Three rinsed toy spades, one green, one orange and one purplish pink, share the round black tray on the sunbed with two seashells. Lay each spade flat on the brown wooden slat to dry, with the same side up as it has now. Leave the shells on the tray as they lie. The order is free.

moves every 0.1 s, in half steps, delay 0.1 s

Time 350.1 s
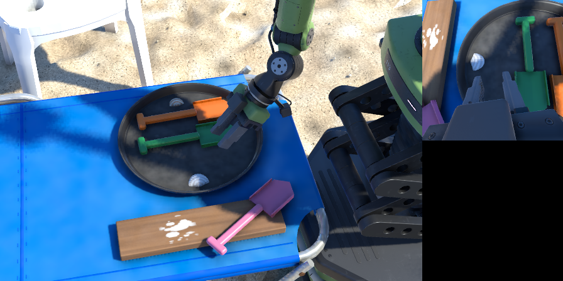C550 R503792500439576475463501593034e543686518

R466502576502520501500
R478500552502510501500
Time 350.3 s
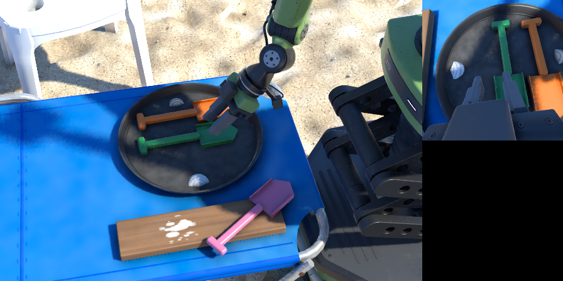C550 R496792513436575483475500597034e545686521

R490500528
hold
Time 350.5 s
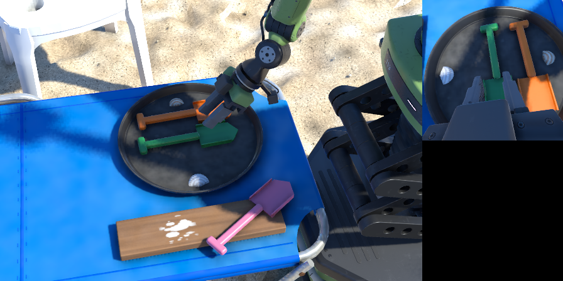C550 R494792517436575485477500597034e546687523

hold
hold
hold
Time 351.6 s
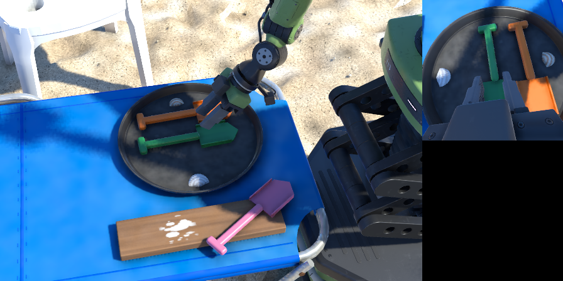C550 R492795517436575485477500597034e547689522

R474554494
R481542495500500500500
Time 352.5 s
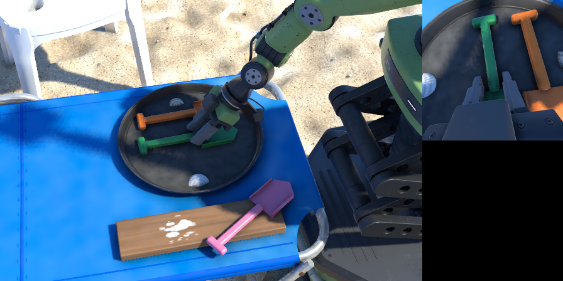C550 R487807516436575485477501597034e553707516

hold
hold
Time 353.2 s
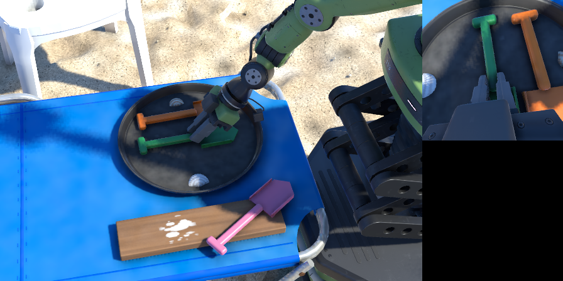C550 R487807516436575485477501597017e553707516

R501432483500496500500
R505428460500490500500
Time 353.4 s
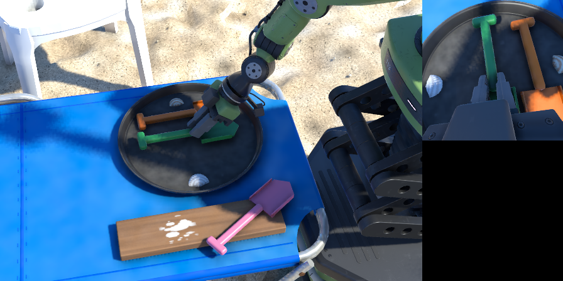C550 R487801515436575485477501597017e550700518

R507446431500482500500
R510470410500476500500
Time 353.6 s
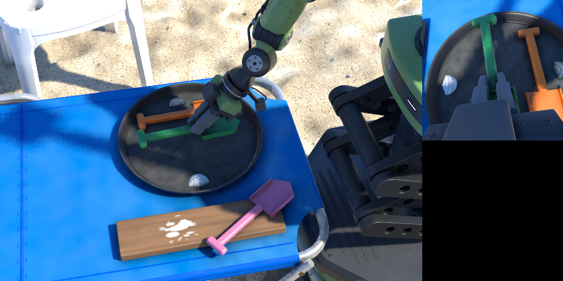C550 R488793510437575482473500596017e545691518

R510488400500472500500
R510498397500472500500
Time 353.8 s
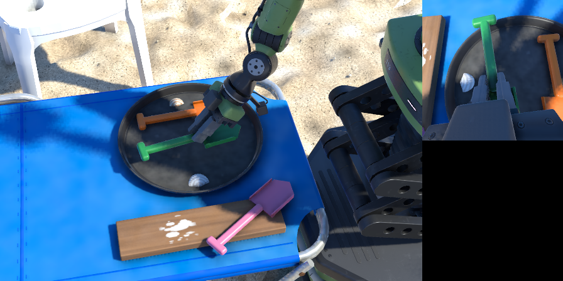C550 R489792502438576478466500594017e541686515

R511500395499474502500
R513500396499474502500
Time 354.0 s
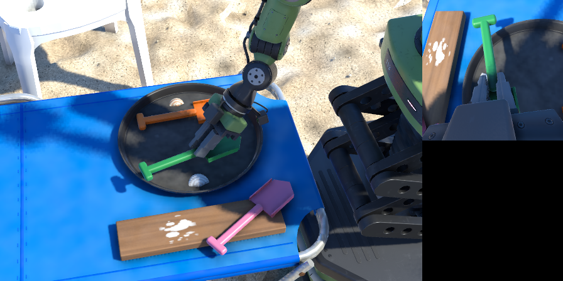C550 R490792488442576470454500589017e538686510

R514500395500472500500
R513502396500472500500
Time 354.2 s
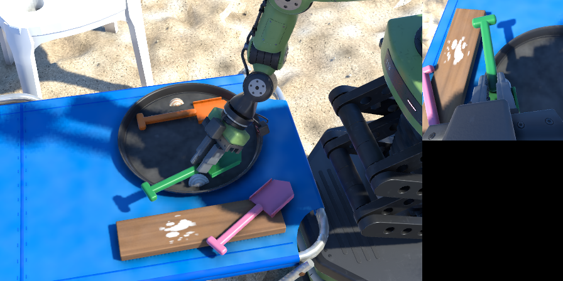C550 R492792477445575464446500584017e536686504

R512506404500476500500
R513508412500480500500
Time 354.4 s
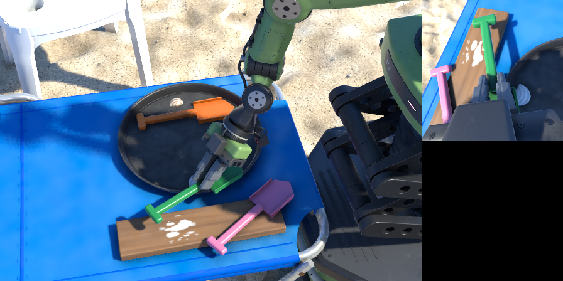C550 R493792466449575459437500578017e535687498

R509510432500488500500
R507510454
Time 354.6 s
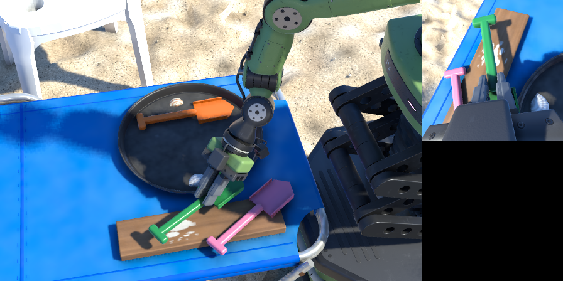C550 R494793459451576456433500574017e534688492

R502504478e501510493
R501498493
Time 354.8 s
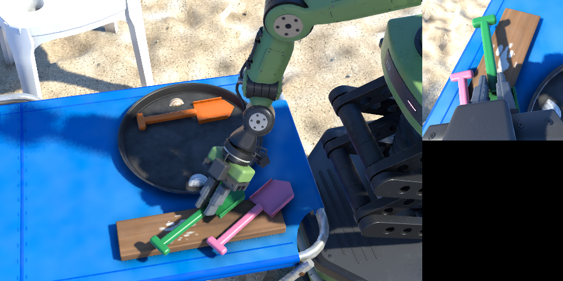C550 R495795453452576455432500573017e534689489

hold
hold
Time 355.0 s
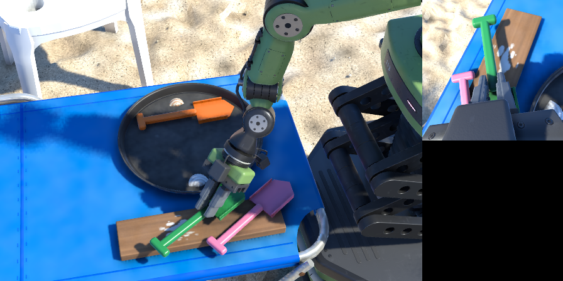C550 R495795453452576455432500573017e534689489

R502498501
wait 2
R500498503
hold
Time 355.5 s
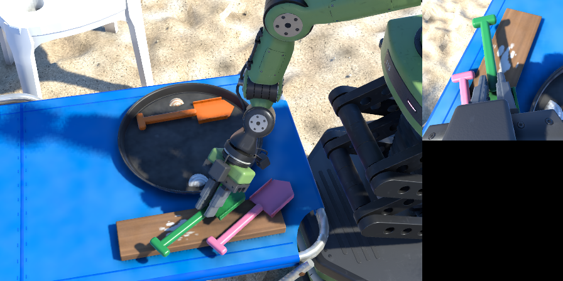C550 R495795453452576455432500573017e534689489

hold
hold
R503514500499498502500
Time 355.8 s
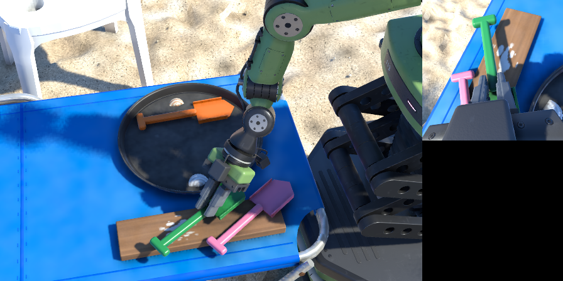C550 R495795453452576455432500573017e534690490

R503530500
R503532500500500503500
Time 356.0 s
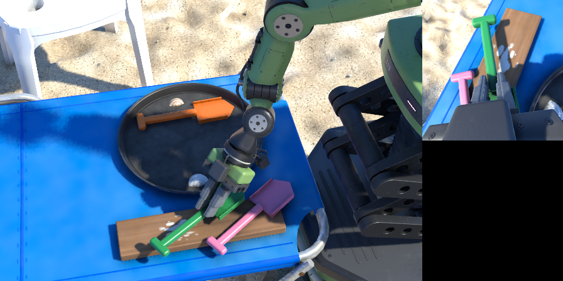C550 R495797453452575455431500573017e535691490

R500522500500500503517
R500510500
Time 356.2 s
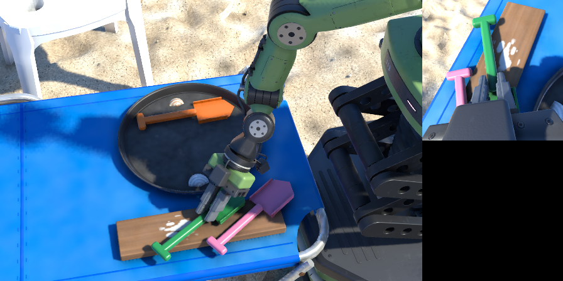C550 R495800453452575454431500572017e536696489

R502502501
hold
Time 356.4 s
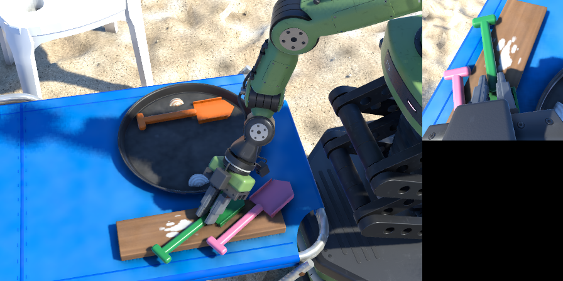C550 R495802453452575454431499572017e537698489

hold
hold
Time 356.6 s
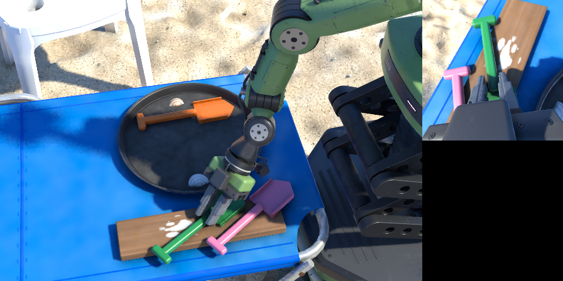C550 R495802453452575454431499572029e537698489

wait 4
R498496499
hold
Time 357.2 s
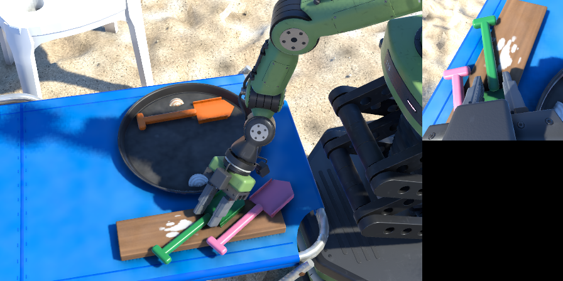C550 R495802453451575454431499572034e537698489

hold
hold
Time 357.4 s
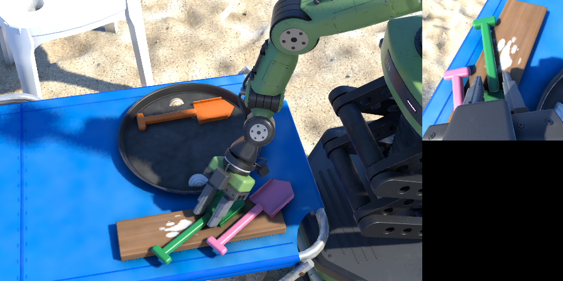C550 R495802453451575454431499572034e537697489

R502474501
R502450510
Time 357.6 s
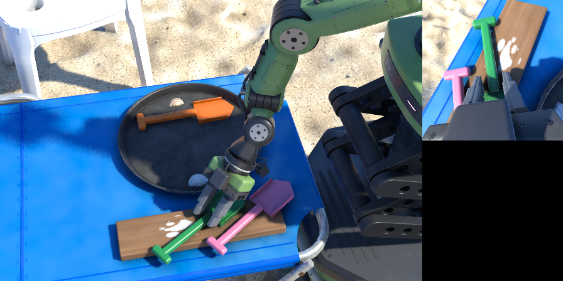C550 R495802453452575454431499572034e537697489

R505440541501506498500
R510446573501510496540
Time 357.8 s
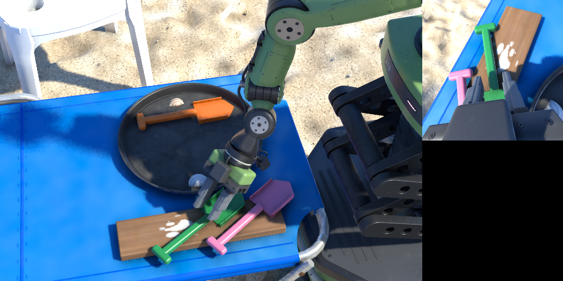C550 R495795454451575455432499573034e535692490

R512468595501516496540
R513490607501520496540
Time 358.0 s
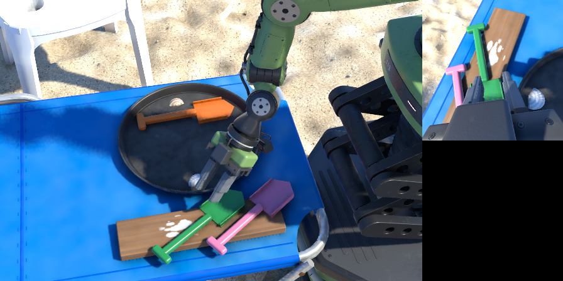C550 R496790463450576458435500576034e533685494

R517502612502520494540
R515504614502520494537
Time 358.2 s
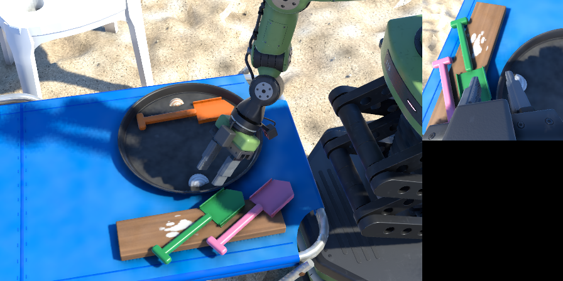C550 R497790472449577461440500580043e534683501

R515504614504522495500
R514504612504522495500
